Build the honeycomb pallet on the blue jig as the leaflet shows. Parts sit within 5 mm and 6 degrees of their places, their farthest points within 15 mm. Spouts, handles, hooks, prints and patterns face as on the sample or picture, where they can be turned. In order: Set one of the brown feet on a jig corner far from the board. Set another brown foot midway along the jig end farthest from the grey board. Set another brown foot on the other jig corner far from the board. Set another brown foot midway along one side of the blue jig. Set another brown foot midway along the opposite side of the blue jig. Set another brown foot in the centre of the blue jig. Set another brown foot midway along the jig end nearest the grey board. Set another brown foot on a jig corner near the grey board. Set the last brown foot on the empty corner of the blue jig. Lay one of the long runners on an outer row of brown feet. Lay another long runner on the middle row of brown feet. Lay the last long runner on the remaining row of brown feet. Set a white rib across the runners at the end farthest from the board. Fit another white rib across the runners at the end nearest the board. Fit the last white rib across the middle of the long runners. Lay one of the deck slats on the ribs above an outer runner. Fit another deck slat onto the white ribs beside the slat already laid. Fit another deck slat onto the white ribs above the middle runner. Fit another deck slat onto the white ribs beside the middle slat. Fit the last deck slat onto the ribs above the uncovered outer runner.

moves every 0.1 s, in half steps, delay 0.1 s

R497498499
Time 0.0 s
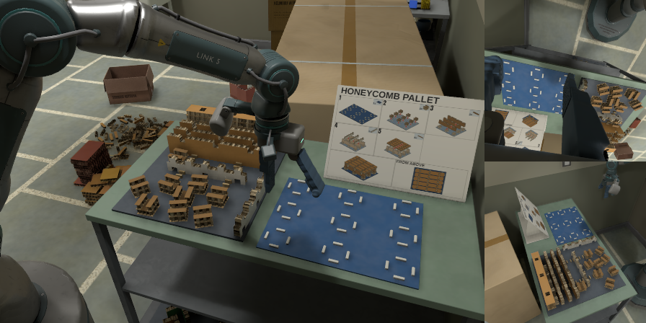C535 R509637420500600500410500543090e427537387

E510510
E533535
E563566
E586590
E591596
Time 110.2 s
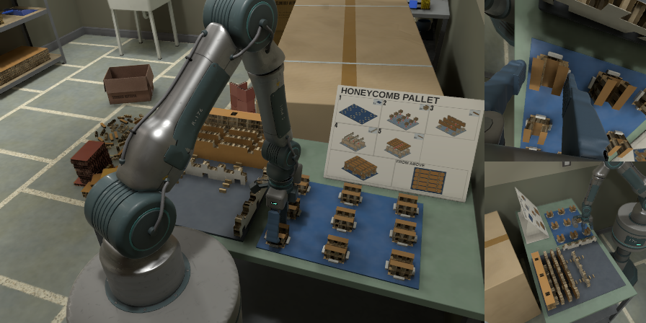C535 R517706463500600500537500593064e496553441

R480432525
R468428539
R459426549
R455426555
R453426556
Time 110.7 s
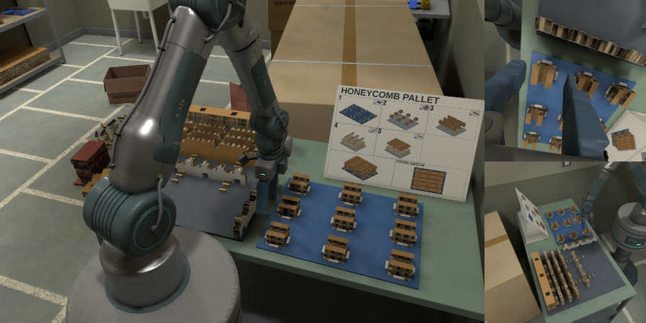C535 R511690471501600500537500593064e482542437

R456428552
R459434549
R469450536
R481468523
R491484510
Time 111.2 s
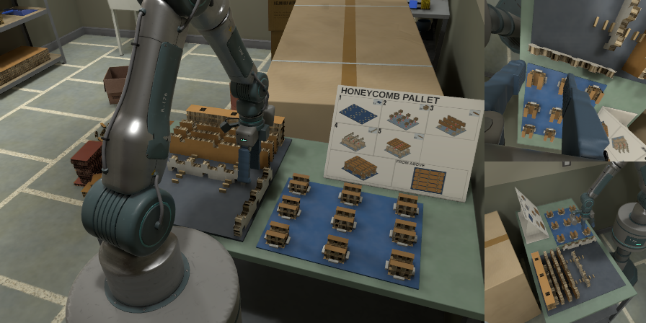C535 R499672486501600500537500593064e469535433

hold
hold
hold
B501501498
B502503490
B505506479
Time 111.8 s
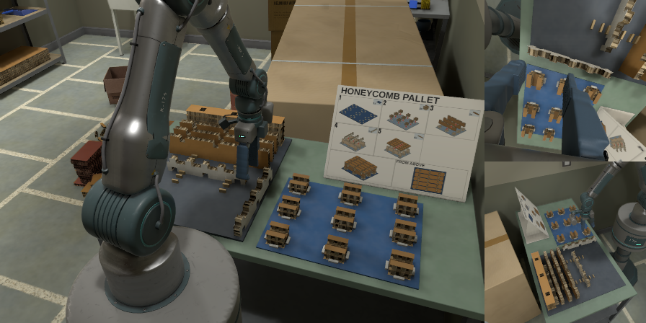C535 R499671487500600500537500593064e468534433

B508509467
B511512457
B513514448
B515517440
B517519432
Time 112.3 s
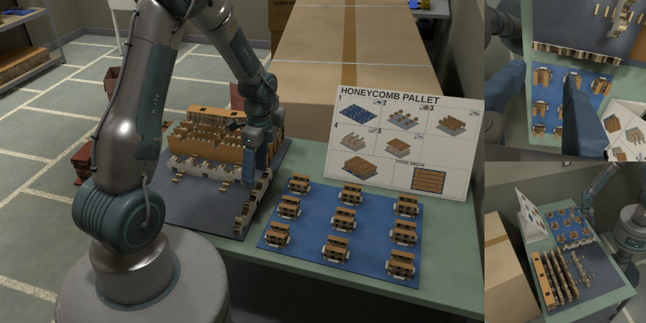C535 R505671480500600500549500587064e468534431

B518520427
B519520424
B520521422
B520522421
B520521422
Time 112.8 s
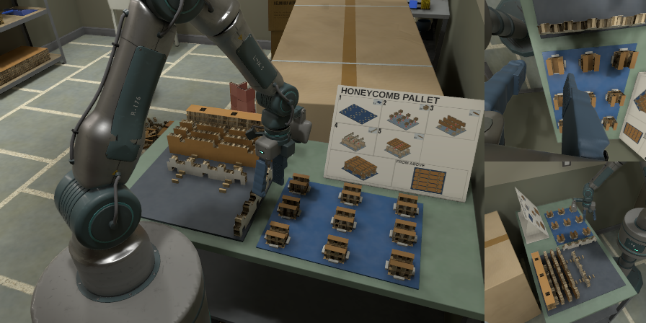C535 R516671464500600500571500570064e467534426

B519520425
B518519430
B516518436
B514516443
B512513452
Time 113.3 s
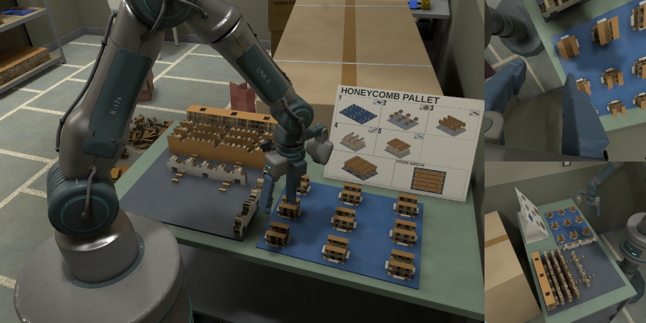C535 R521671445500600500588500548064e464534423

B509511462
B507508472
B504505484
hold
hold
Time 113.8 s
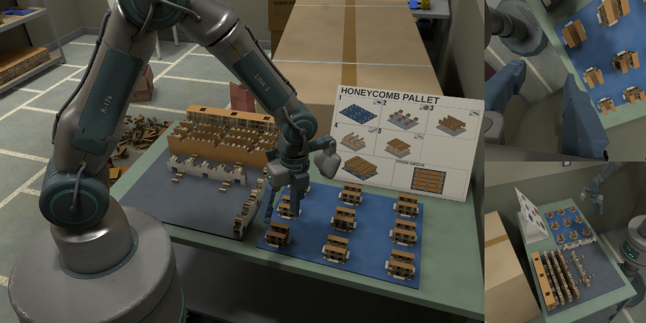C535 R522671436500600500593500536064e462534421

B500500500
R496504499e502508501
R496518499e502522501
R498534499e504538501
R498546499e506546500
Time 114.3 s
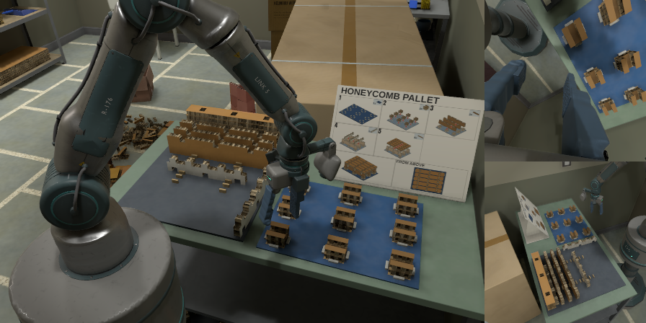C535 R522673436500600500593500536064e462536421

R498550499e508548501
R496544499e504544501
R496536499e500542500
R498524499e493536497
hold
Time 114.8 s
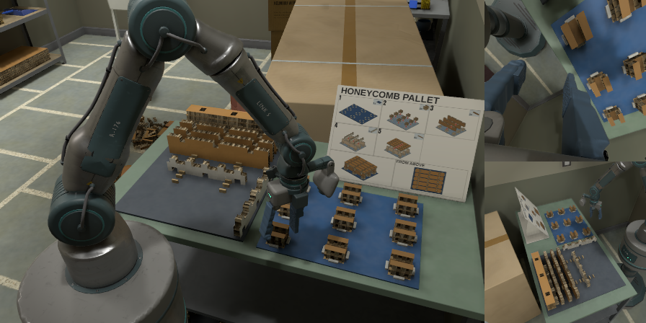C535 R522686436500600500593500536064e463548422

hold
R499496497
hold
hold
R490498513500498500500
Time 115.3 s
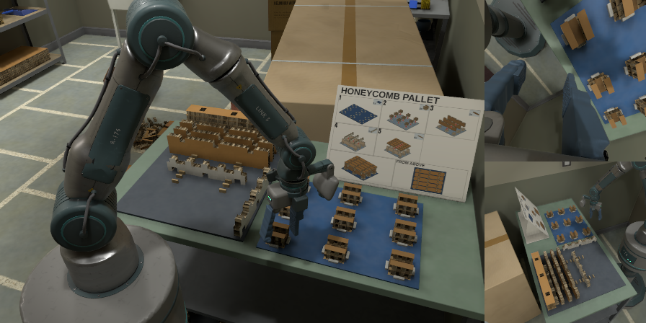C535 R522687436500600500593500536064e462551421

R483498532500494500496
R473500558500488500500
R464500578500484500493
R458500591500482500500
R456500596503482499497
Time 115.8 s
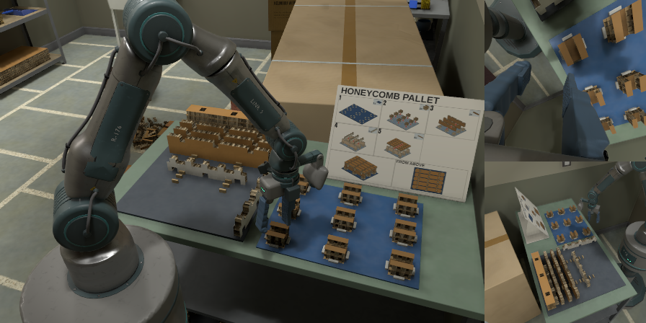C535 R517687448500600499590500544057e460550427

R456500597503480499500
R456500597502480501497
R456500597502480501500
R456500598502480501497
R455500599502482501500
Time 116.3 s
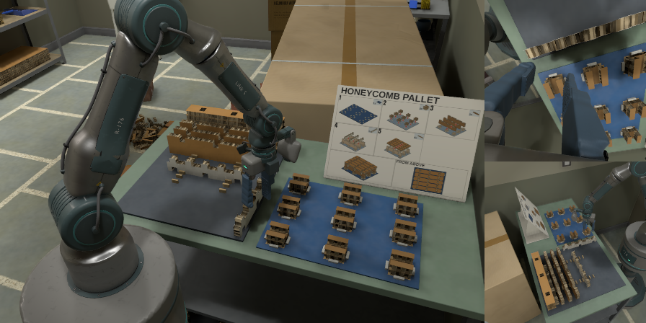C535 R506688474501600499581500559051e455551439

R456502598502482501497
R457500597503480500500
R455500597503480500497
R454500598501480501500
R456502599501480501497
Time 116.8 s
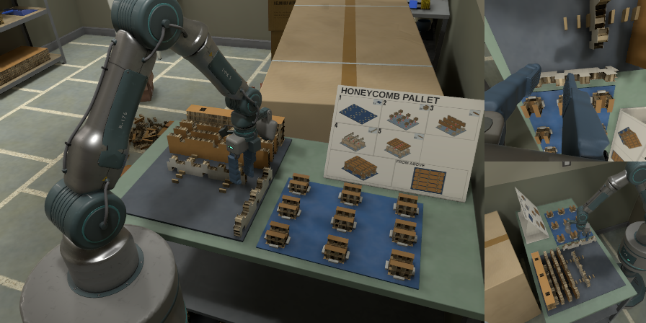C535 R494689501501600500569500573042e450555453

R457500599503482500500
R456500598503482500497
R456500597500480500500
R456500597500480500497
R456500598503480501500
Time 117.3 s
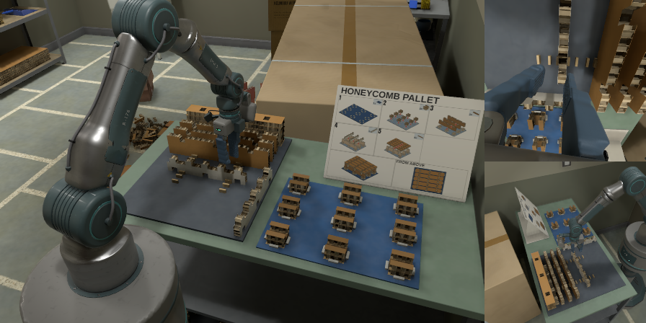C535 R483689528501600499554501584036e446562467

R457500596503482501497
R460500593503482501500
R461500587503482501500
R470500564502486499500
R480498541502492499500
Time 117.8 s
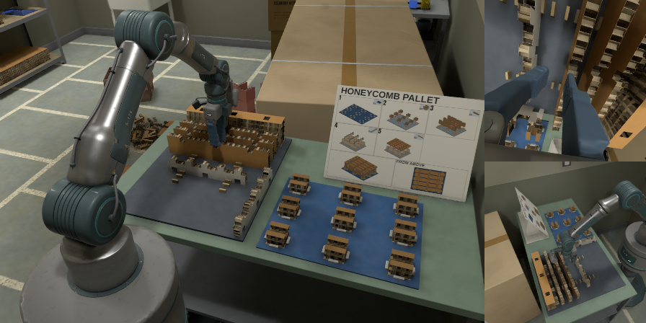C535 R472690554500600500539500592030e441573481

R490496517
R497498503
hold
hold
hold
R499504498
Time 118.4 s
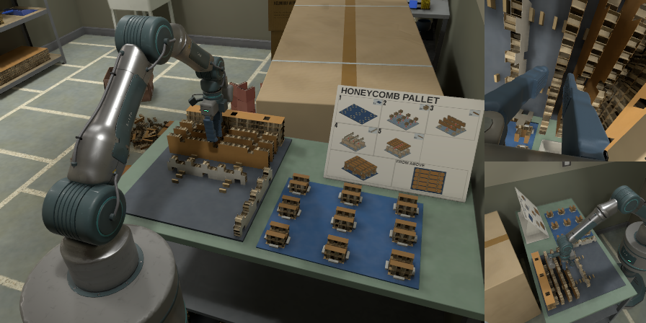C535 R469690560501600500535500593030e440575484

R499514498
R499528496
R499538496
R499542496
R499536496
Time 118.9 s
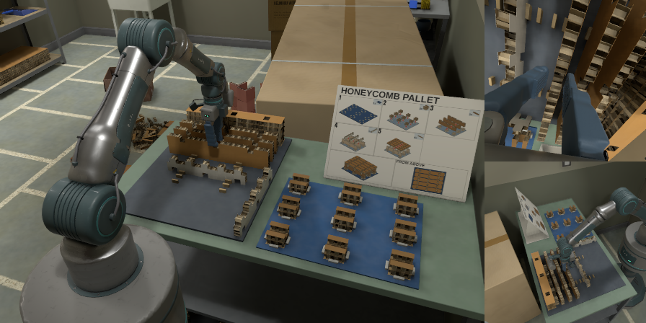C535 R469696560501600500536500593030e441578486

R499522496
R499510496
R499502498
hold
R497498499500500500484
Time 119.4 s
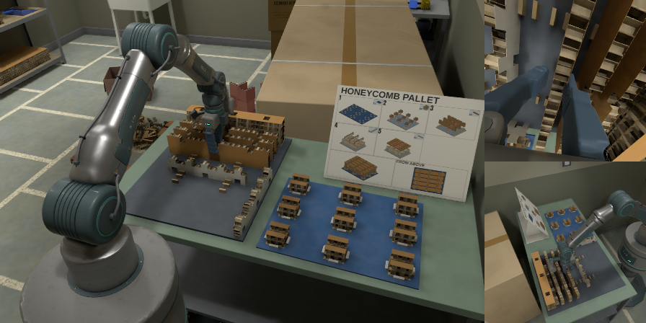C535 R469702559501600500536500593030e442581488

hold
hold
R499496498
hold
R499496498500500500493
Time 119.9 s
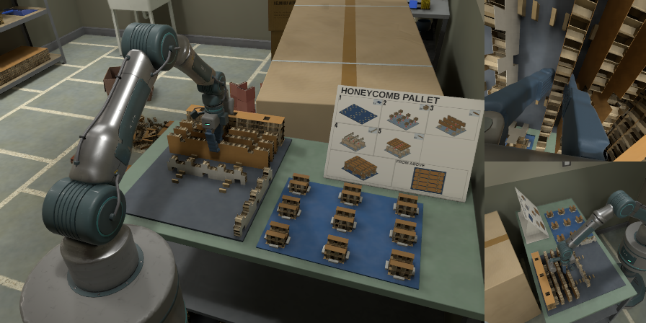C535 R469703559500600500536500593019e442581488

hold
hold
R499488498
R499476498
R502456495
R508438486
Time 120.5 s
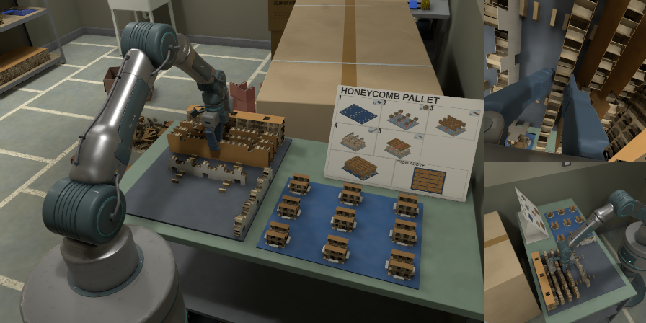C535 R469700559500600500535500593019e441580487

R521432466
R537438445
R549454428
R558470416
R561484413
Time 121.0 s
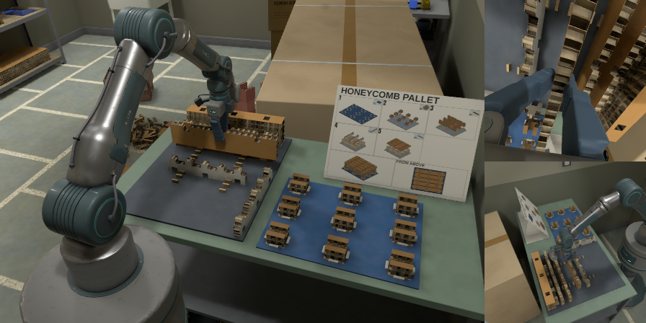C535 R477685549500600501535499594019e443568476

R563492412
R564496409
R564496409
R562498410
R562498410499502498500
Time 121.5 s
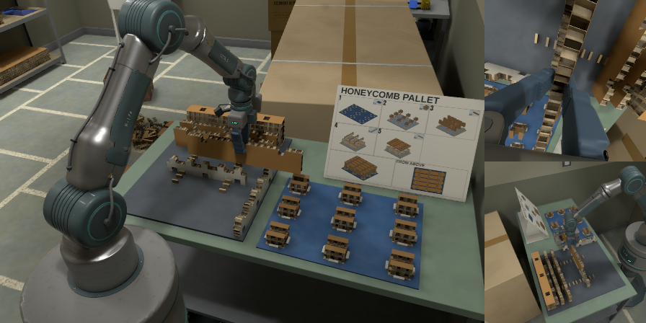C535 R495684525500600501535499594019e450561463

R562498410
R562496410
R561496410
R561496410
R564496411
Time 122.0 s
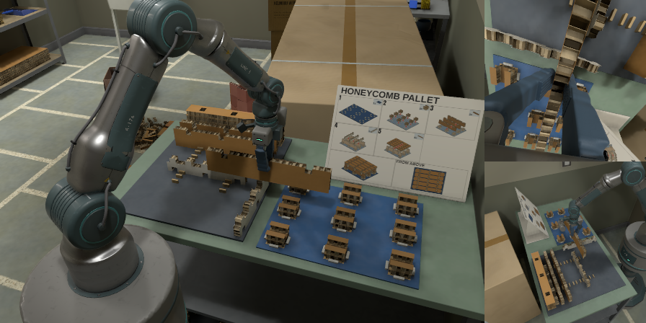C535 R510684503500600501536499593019e458558451

R564496411
R561498410498502501500
R561498410
R563498410
R563500410
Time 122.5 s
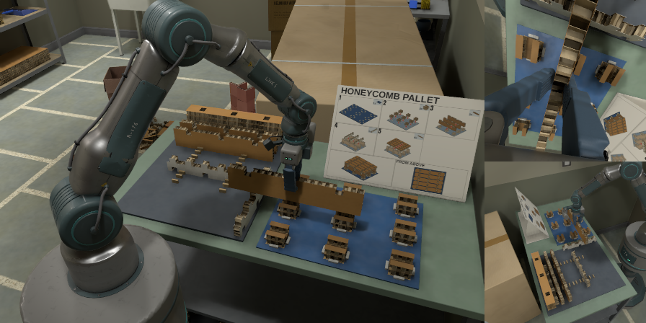C535 R530684476499600501537500593019e467558440

R561506411
R562510413
R559516416
R554518420
R542520438
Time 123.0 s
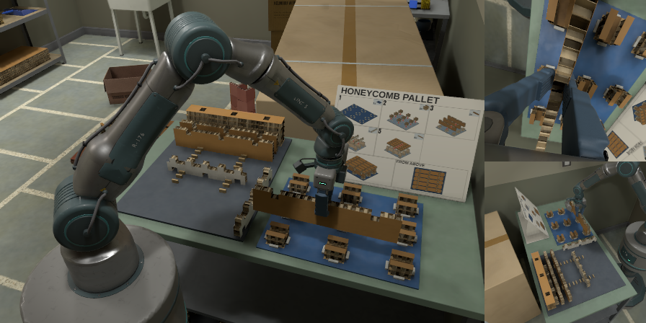C535 R547687453499600500537500593019e477563430

R527522459
R512518480
R502510495
R497504499
hold
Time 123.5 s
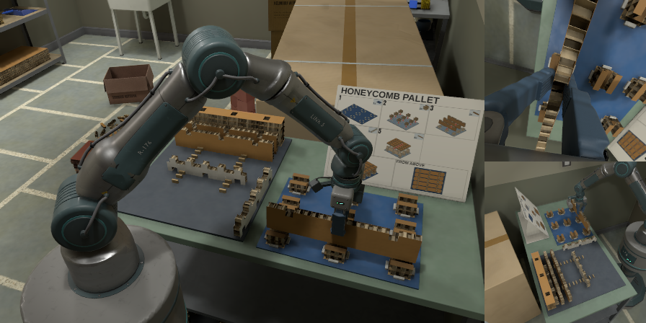C535 R554692443500600500537500593019e483567426

hold
hold
R497498499501502497500
R497502499
R497508499502500499500
R497512499
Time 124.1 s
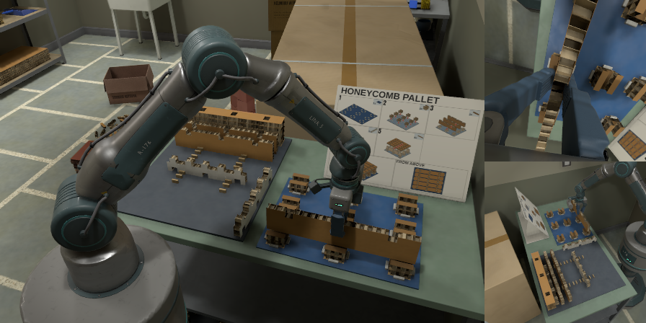C535 R554693443501600500538499593019e483567426

R499516498502500499500
R497516497
R497520499500500500504
R497522499500500500500
R497520499
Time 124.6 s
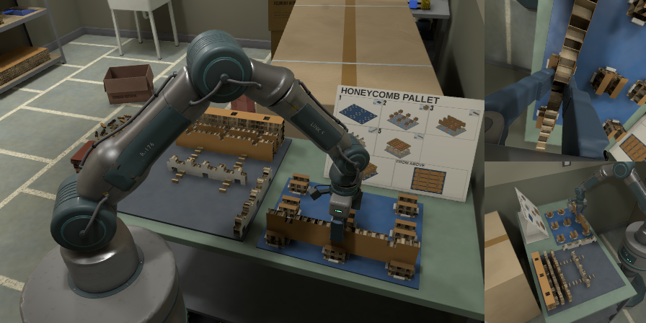C535 R554698443501600501537499593019e485570426

R497514499
hold
hold
R497506499
R497498499500500500510
hold
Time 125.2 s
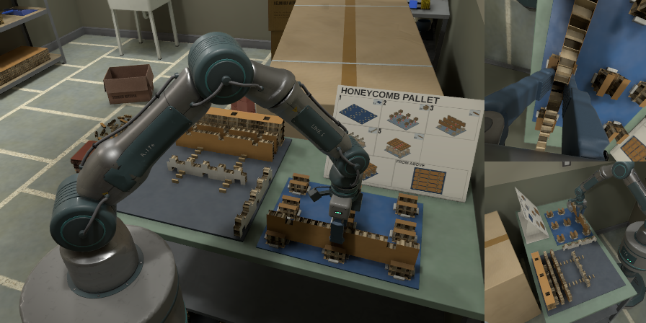C535 R554699443501600501537499593019e486571426

hold
R497496497
hold
hold
hold
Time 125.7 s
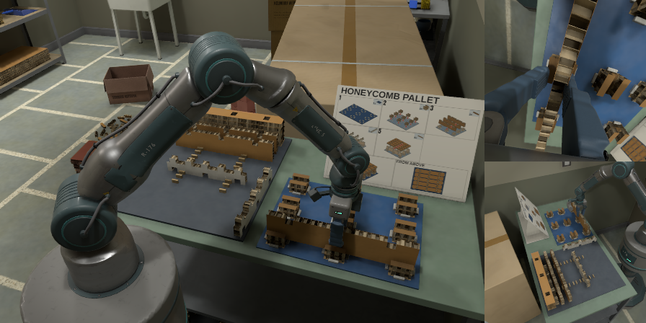C535 R554699443501600501537499593029e485570426

R498490501
R499480503
R498460505
R493444509
R481442527
R466456548
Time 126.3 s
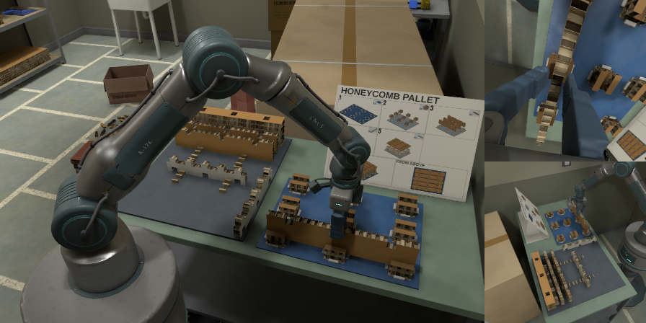C535 R554691444501600501537499593029e482567426

R453476571
R446492585
R441500589
R441500589
R441500589
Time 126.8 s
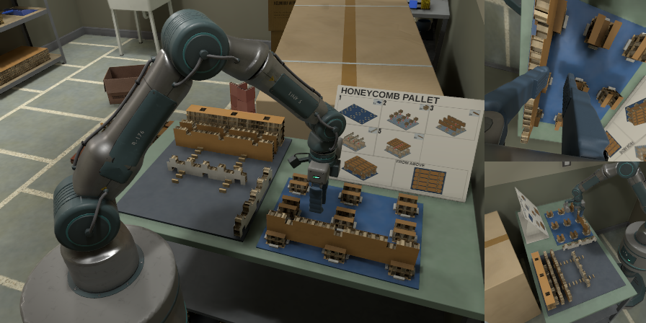C535 R542686464501600500537500593029e473562435

R442500591
R441500589
R441500589501498502500
R439500589
R441500590
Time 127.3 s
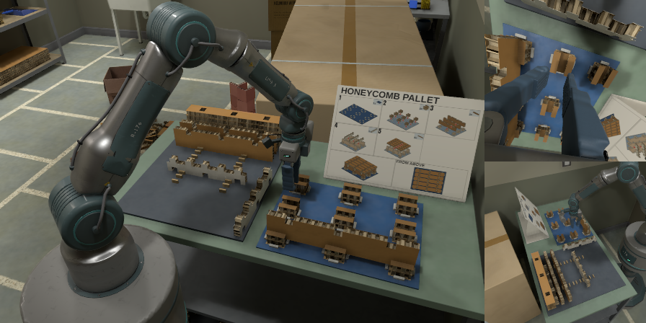C535 R526687488501600500537500593029e466561447

R441498590
R441500590
R440500588
R442500587
R440500588
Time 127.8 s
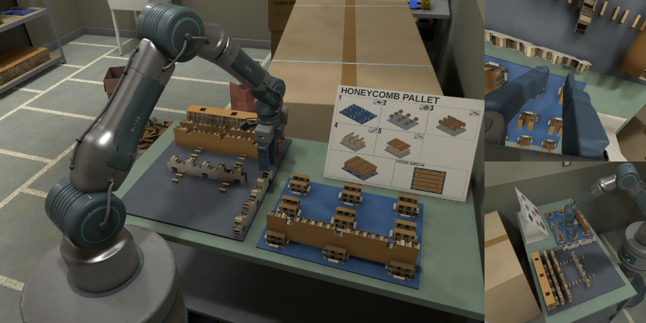C535 R511688513501600500537500593029e459564459

R441500590
R441500590502498499500
R443500589
R442500587
R442500589
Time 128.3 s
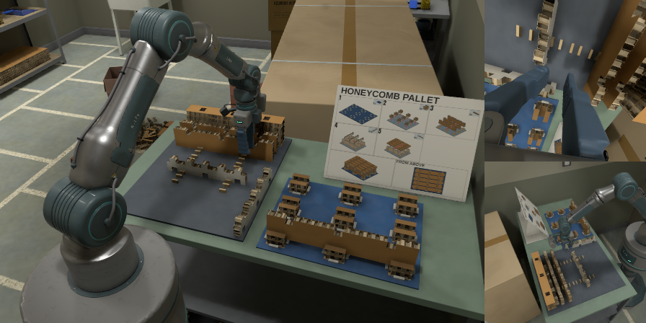C535 R497688535501600500536500593029e452569472

R440500590
R440502590
R443502584
R449502578501498502500
R460502558
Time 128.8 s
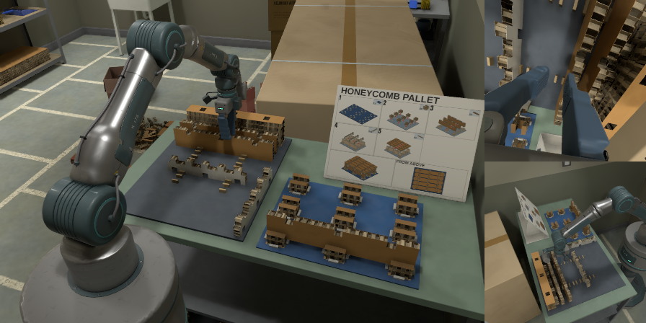C535 R480689562501600500536500593029e445580485

R476502537
R487498516
hold
hold
hold
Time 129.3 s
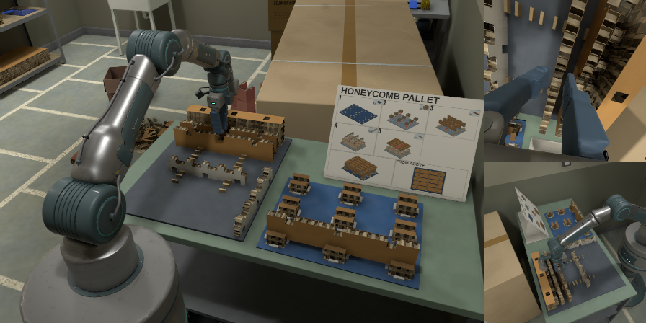C535 R474690572500600500535500594029e443586491

hold
hold
R499504498
R499514498
R499530496
R499540496
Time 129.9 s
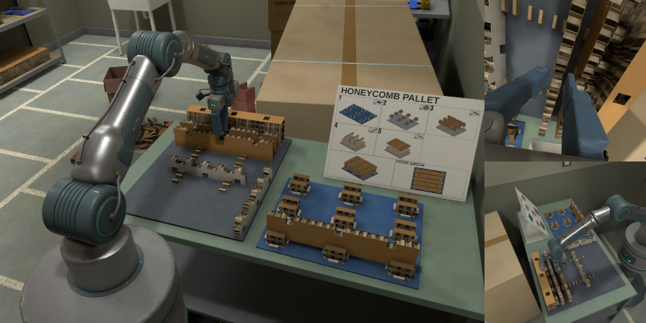C535 R474692572500600500535500594029e443587491

R499542496
R497536497
R497522497
R498512494
R499504496
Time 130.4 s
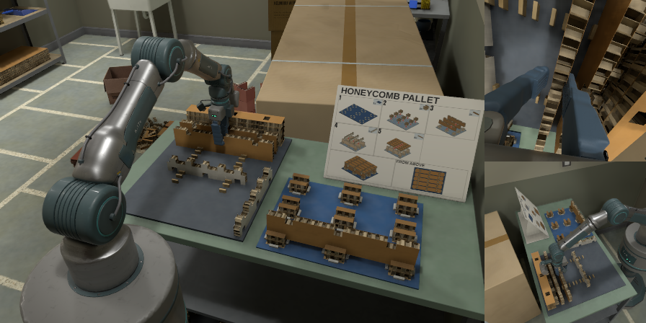C535 R474702571500600500535500594029e444591493

hold
hold
R499496498500500500485
hold
hold
hold
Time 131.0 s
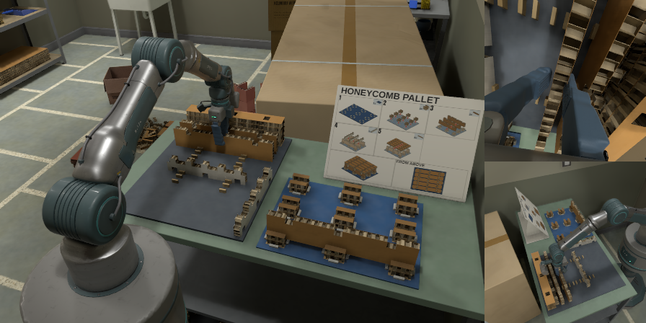C535 R474703571500600500535500594019e444591493

hold
hold
R497496499500500500493
hold
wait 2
R499490498
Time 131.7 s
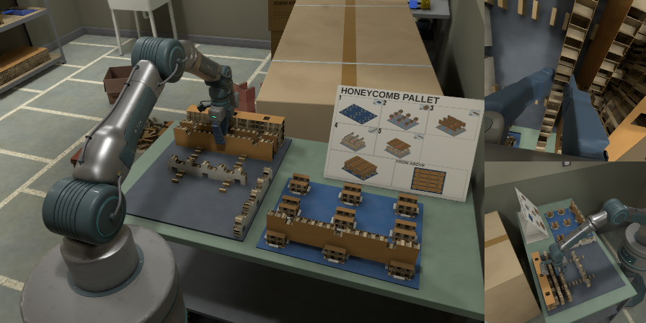C535 R474702571500600500535500594019e444591493

R499478498
R502458495
R508442488
R524442472
R540452453
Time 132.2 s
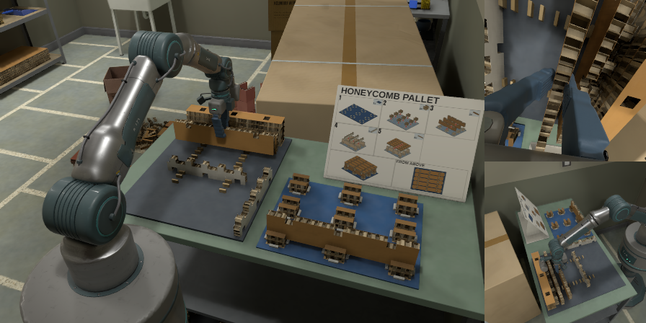C535 R475693570500600500535500594019e444587491

R555468436
R564478427
R567486421
R568486421
R568484421499502498504
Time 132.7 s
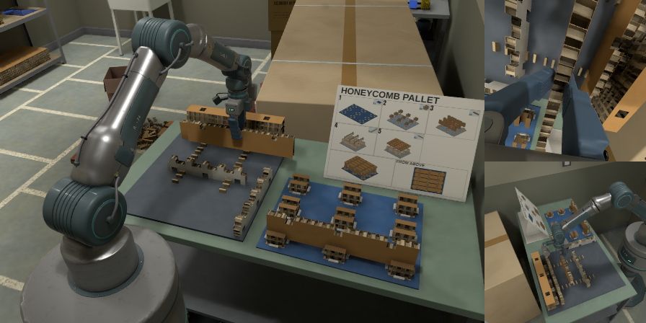C535 R492687551500600500535500594019e450576480

R569484423
R567486423
R567488423
R568492420
R568492420
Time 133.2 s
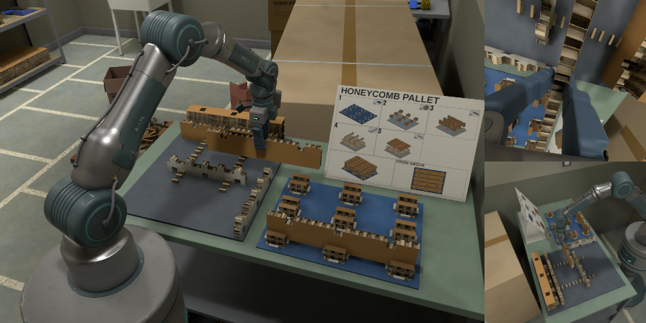C535 R511684531500600501536499593019e458570469

R566496421
R567496423
R568496422
R569496422499502498500
R568498420
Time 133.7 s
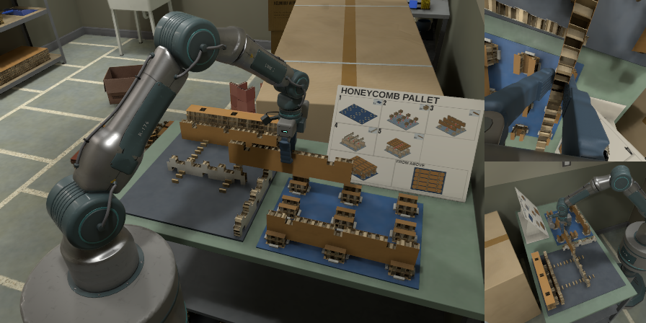C535 R530684510500600500536500593019e467569458

R567498420
R568498422
R567500424
R566506422
R567508424
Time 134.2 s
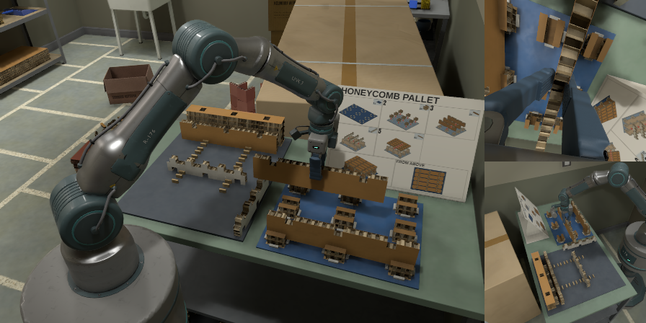C535 R549684489500600500537500593019e477571448

R565514425500502500500
R559518432
R544522448
R527520465
R510516483
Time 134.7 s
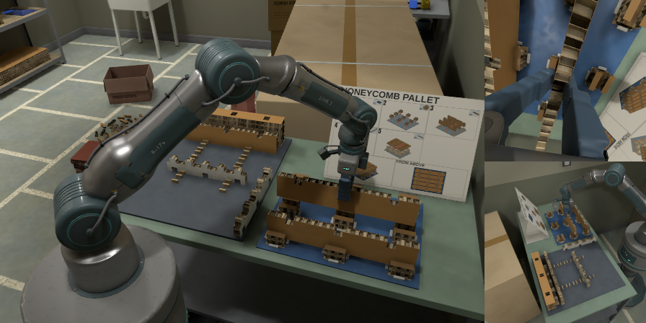C535 R564689472499600501537500593019e487578440

R502510495
R497504499
hold
hold
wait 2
R497500499
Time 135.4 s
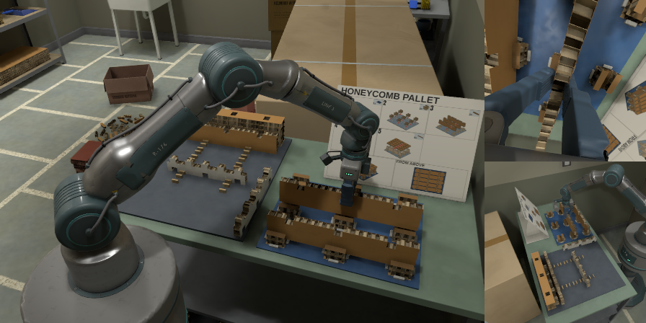C535 R566692470500600500537500593019e489580440

R497502499
R497506499502500499500
R497510499
R499516498
R499518498
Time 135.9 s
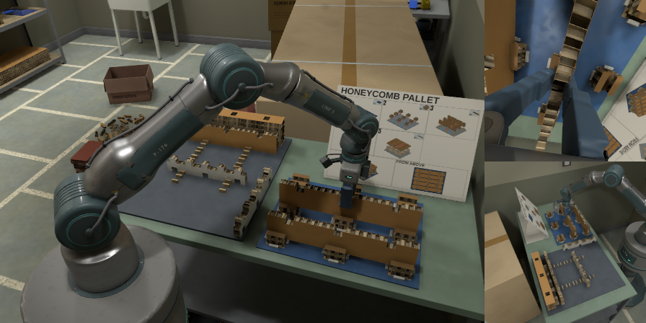C535 R566695470500600501537499593019e490581440

R497520497
R497522497
R497520499
R497514499
R497512499
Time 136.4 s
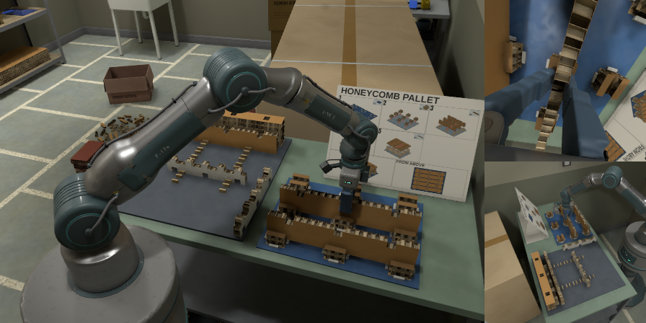C535 R566699471500600501537499593019e491583440

hold
hold
R497504499
R497498499500500500510
R497496499
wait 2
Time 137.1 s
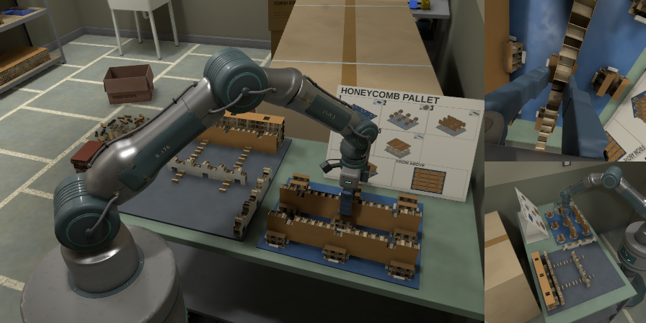C535 R566699471500600500538500593029e491584441

hold
hold
hold
R499490498
R498480501
R497458503
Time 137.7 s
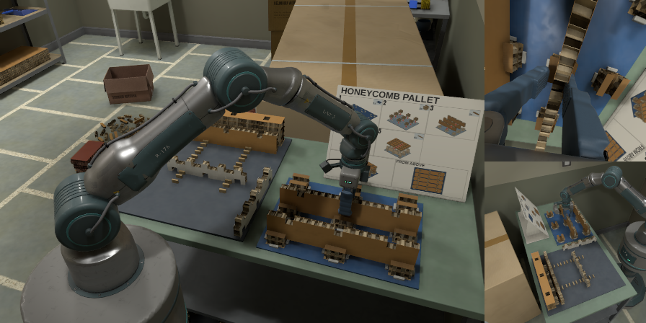C535 R566698471500600501538499593029e491583440

R494442507500496500500
R486442514500486500500
R475456525500478500500
R466476535498470501500
R460490541498464501500
